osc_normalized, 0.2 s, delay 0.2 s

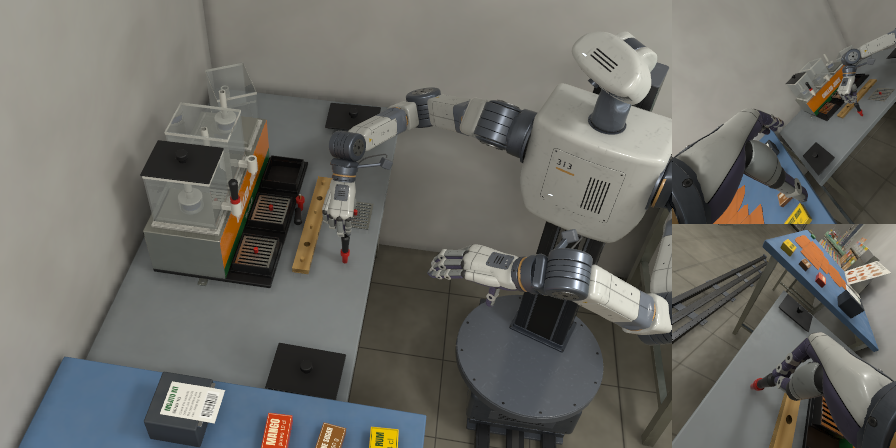R 314 -496 126, 1 0 -100, 93 37 1, 0, tips 14 40 124, 23 48 125, 6 49 125, -10 41 60, -22 40 55. L 573 -88 458, 0 -36 -93, 0 93 -36, 96, tips 15 12 123, 21 -106 124, 4 -106 125, -13 -107 122, -28 -104 102. Base. Camera 1433 153 1527, -59 -35 -73, -52 85 1

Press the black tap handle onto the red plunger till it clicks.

[-0.004, -0.004, -0.035, 0.000, 0.000, 0.000, 1.00, 0.000, 0.000, 0.000, 0.000, 0.000, 0.000, 0.000, 0.000, 0.000, 0.000, 0.000, 0.000, 0.000, 0.000, 0.000, 0.000, 0.000, 0.000, 0.000, 0.000, 0.000, -1.00, 0.000, 0.000, 0.000, 0.000, 0.000, 0.000, 0.000, 0.000, 0.000, 0.000, 0.000, 0.000, 0.000, 0.000, 0.000, 0.000, 0.000, 0.000]
